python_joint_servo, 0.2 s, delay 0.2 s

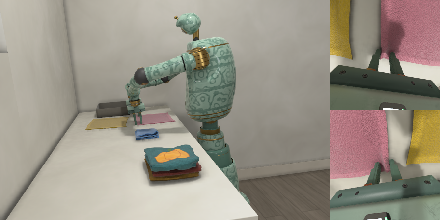R joints 64 29 -71 76 98 -108 -26, 519 -197 814, -7 -4 -100, 97 24 -8, 25. L joints 85 9 -109 77 -116 80 -29, 462 14 814, -7 -2 -100, -97 -22 7, 25. Torso joints 332. Base. Camera 103 1774 1282, 10 -97 -22, -99 -9 -6
right.servo_j([1.116, 0.502, -1.236, 1.327, 1.707, -1.891, -0.448])
right.gripper.move(0.025)
left.servo_j([1.488, 0.148, -1.908, 1.348, -2.022, 1.391, -0.509])
left.gripper.move(0.025)
torso.move(0.332)
base.move(0.000, 0.000, 0.000)

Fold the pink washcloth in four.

right.servo_j([1.106, 0.517, -1.238, 1.352, 1.704, -1.887, -0.439])
right.gripper.move(0.016)
left.servo_j([1.486, 0.151, -1.912, 1.369, -2.036, 1.387, -0.484])
left.gripper.move(0.016)
